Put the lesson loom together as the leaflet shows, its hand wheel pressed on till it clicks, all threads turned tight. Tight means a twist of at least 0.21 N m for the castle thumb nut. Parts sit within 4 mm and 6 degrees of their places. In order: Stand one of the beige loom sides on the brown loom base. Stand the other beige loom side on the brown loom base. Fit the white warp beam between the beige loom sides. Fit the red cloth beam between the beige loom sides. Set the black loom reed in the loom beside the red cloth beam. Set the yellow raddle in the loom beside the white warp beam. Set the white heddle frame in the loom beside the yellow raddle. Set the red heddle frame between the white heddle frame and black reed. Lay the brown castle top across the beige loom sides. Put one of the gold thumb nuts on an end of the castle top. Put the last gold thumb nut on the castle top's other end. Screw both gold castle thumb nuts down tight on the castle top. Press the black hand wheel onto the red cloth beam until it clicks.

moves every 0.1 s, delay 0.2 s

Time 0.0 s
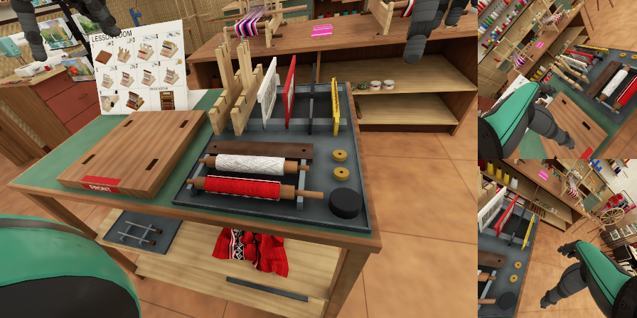C541 R544518318500600500558500582096t515488623i521606624m504606625r487607622l472604602e582496234 L434505343500600500441499419096t515512623i521394624m504394625r487393622l472396602e384525292 E536528

hold
R500498499 L500498499
R499493499e499494498 L499494499e500496501
R499487499e497487496 L499488499e500491500
R498482498501500500500e496481494 L499483498501500499500e498484498
R499480498e495479494 L499480498e498481498
R500475498e494477494 L499475498e500477500
R500477499500500499500e494478495 L500477499e499477499
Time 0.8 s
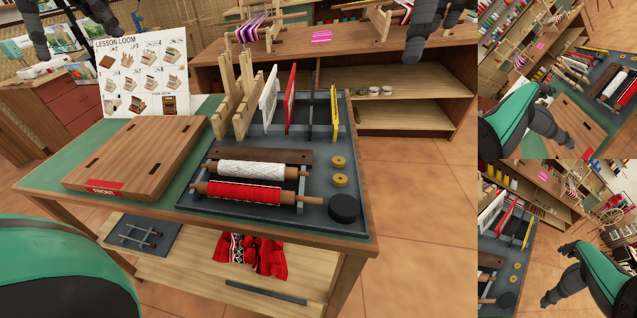C540 R545518319500600500558499581096t515488623i521606624m504606625r487607622l472604602e581496234 L435505345500600500441500419096t515512623i521394624m504394625r487393622l472396602e385526294 E536528

R500480500e494479495 L500481500e498479497
R500483500e495480496 L500483500e497480496
R500483500e496481495 L500483500e497481496
R500482500e496481496 L500482500e497480496
R500480500e495480496 L500481500e497479496
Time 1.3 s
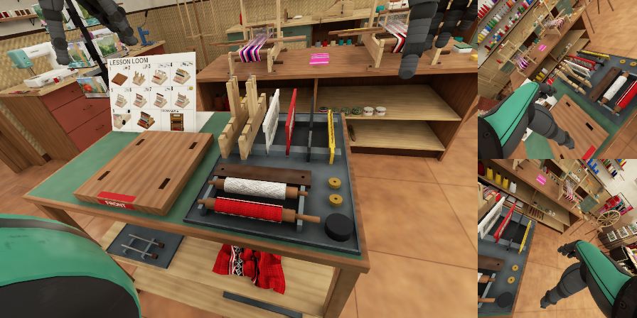C538 R549519323501600501559499581096t515488623i521606624m504606625r487607622l472604602e581497235 L439507349500600500440500420096t515512623i521394624m504394625r487393622l472396602e389528299 E536528

R500480500e495479495 L500480500e497478496
R500481500e496479495 L500481500e497478496
R500481500e496479495 L501481500e497478496
R500481500e496479495 L501480500e497477496
R500481499e496479495 L500480500e497477495
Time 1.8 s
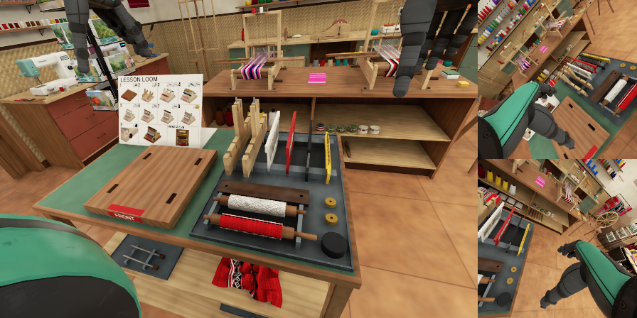C535 R553521327501600501559499581096t515488623i521606624m504606625r487607622l472604602e582499237 L443509354500600500440500420096t515512623i521394624m504394625r487393622l472396602e391529302 E536528

R501480500e496479496 L500481500e497477495
R501479500e495478496 L500480500e497476496
R500480500e495478496 L500479500e498476496
R500480500e495478496 L501480500e498477497
R500481500e496480497 L501481500e498478497
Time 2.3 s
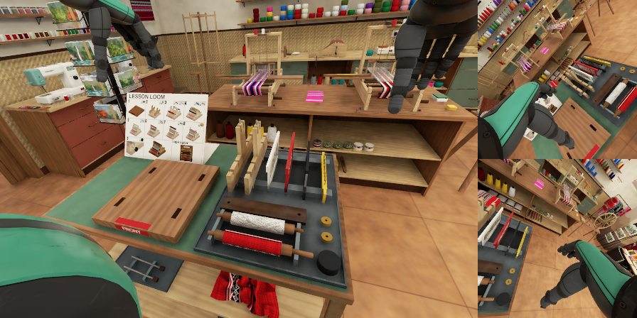C533 R557524332501600501560499580096t515488623i521606624m504606625r487607622l472604602e582501240 L446512359500600500440500420096t515512623i521394624m504394625r487393622l472396602e393530305 E536528

R500480500e496480497 L501479500e498477497
R500481501e496479497 L500480500e498476497
R501479501e495478497 L500479500500501500500e498475497
R501480500500500501500e496479498 L500480500e498476497
R500479500e496478498 L501479501e498475497
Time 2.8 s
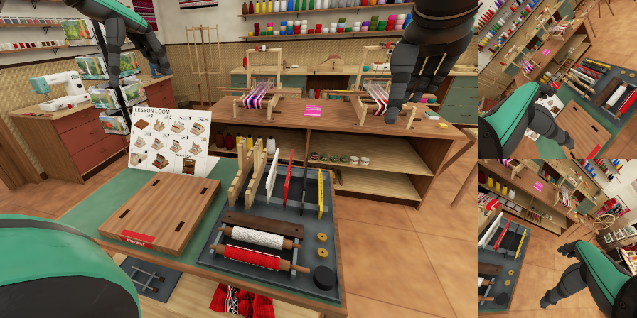C531 R559526335501600501560499580096t515488623i521606624m504606625r487607622l472604602e582502241 L450514362500600500440500420096t515512623i521394624m504394625r487393622l472396602e395530307 E536528

R500479500e496477498 L501478501e498474497
R501477500500500500500e495476498 L501476501e498472497
R501478500e496477498 L501477500e498473497
R500481500e497478498 L501481500500500500500e497476496
R500486500e499481499 L501486500e497480496
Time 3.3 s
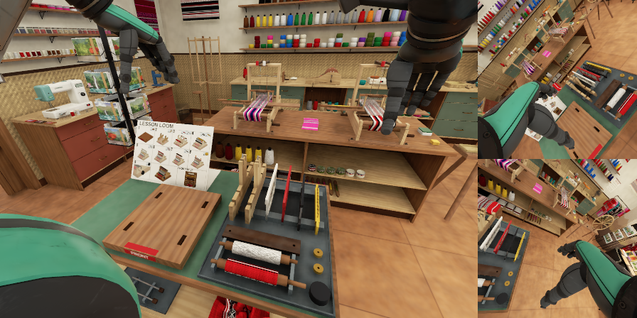C529 R562528338500600500560499580096t515488623i521606624m504606625r487607622l472604602e583504243 L452516366500600500439500421096t515512623i521394624m504394625r487393622l472396602e396530308 E536528

R501491501e499487499 L501491500e498487498
R501496501 L500496501e500494499
L500499501499500500500
L500498500
hold
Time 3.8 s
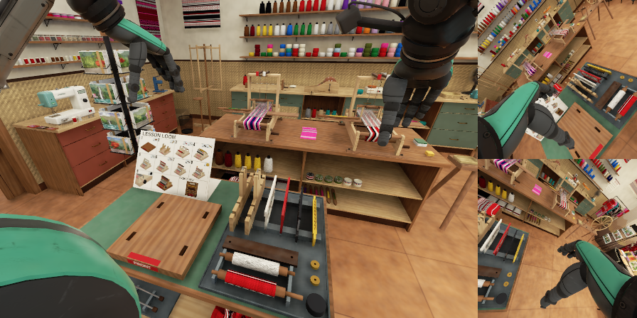C529 R564532340500600500560500580096t515488623i521606624m504606625r487607622l472604602e583506244 L454519368500600500439500421096t515512623i521394624m504394625r487393622l472396602e396531309 E536528

hold
hold
B501503504
B504511514
B507521527
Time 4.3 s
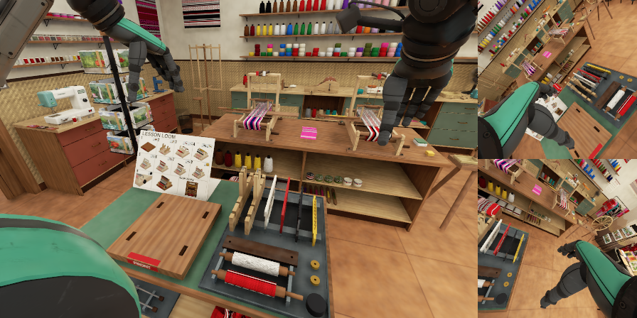C529 R564532340500600500560499580096t515488623i521606624m504606625r487607622l472604602e583505244 L454519368500600499439499421096t515512623i521394624m504394625r487393622l472396602e396531309 E536528

B510531539
B513541551
B516549561
B517556570
B517560575
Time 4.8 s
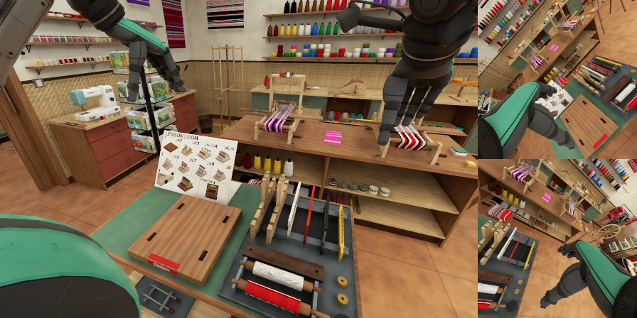C528 R564531340500600501560499580096t515488623i521606624m504606625r487607622l472604602e582505245 L454518368499600500439499421096t515512623i521394624m504394625r487393622l472396602e395531310 E536528

B518564579
B518565581
B518565581
B518561577
R499498498500500500500 B517557572
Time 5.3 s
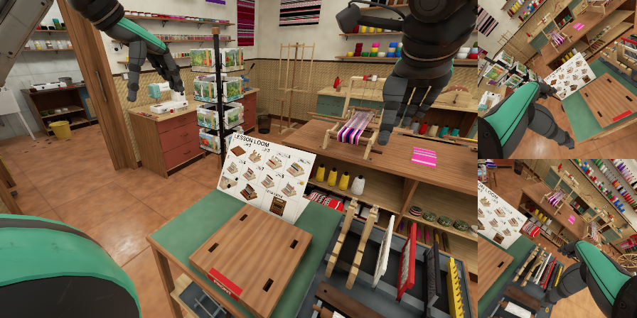C529 R564532340500600500560500580096t515488623i521606624m504606625r487607622l472604602e583505244 L454519368500600499439499421096t515512623i521394624m504394625r487393622l472396602e396531309 E536528

B516551564
R502498495 B514544555
B511534544
B508525531
B505514518
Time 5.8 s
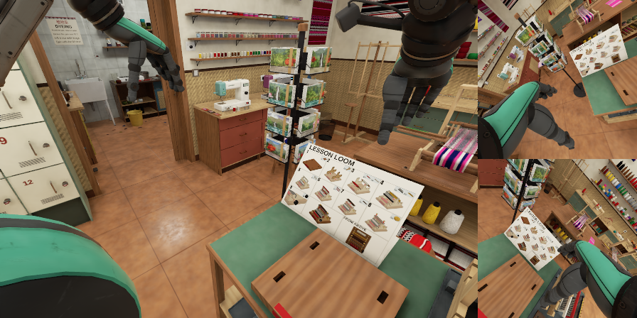C529 R564531340500600500560500580096t515488623i521606624m504606625r487607622l472604602e584505243 L454519368500600499439499421096t515512623i521394624m504394625r487393622l472396602e397531308 E536528

hold
hold
hold
hold
hold
